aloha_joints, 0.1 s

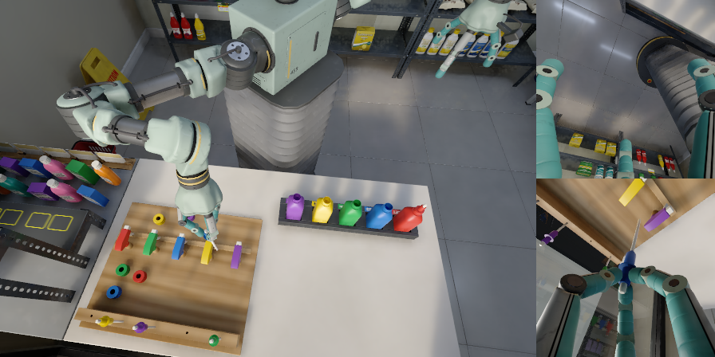R joints 73 108 -56 128 -133 112 116, 290 -559 291, 27 -28 -92, 66 75 -3, 10, tips 0 -13 146, 11 7 146, -12 7 146. L joints 126 38 -98 97 -104 125 -74, 451 199 416, 0 0 -100, 0 -100 0, 142, tips 0 82 147, 71 -41 147, -71 -41 147. Torso joints 457. Base. Camera 526 -591 879, -34 34 -88, 72 69 -1
[2.200, 0.671, -1.715, 1.700, -1.822, 2.189, -1.298, 1.00, 0.000, 0.082, 0.147, 0.071, -0.041, 0.147, -0.071, -0.041, 0.147, 1.273, 1.880, -0.986, 2.236, -2.318, 1.948, 2.016, 0.07, 0.000, -0.013, 0.146, 0.011, 0.007, 0.146, -0.012, 0.007, 0.146, 0.457, 0.000, 0.000, 0.000]

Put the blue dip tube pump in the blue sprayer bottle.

[2.201, 0.671, -1.715, 1.700, -1.821, 2.190, -1.299, 1.00, 0.000, 0.082, 0.147, 0.071, -0.041, 0.147, -0.071, -0.041, 0.147, 1.207, 1.623, -0.795, 2.303, -2.432, 2.204, 1.985, 0.00, 0.000, -0.005, 0.143, 0.001, 0.001, 0.141, -0.001, 0.001, 0.140, 0.456, 0.000, 0.000, 0.000]
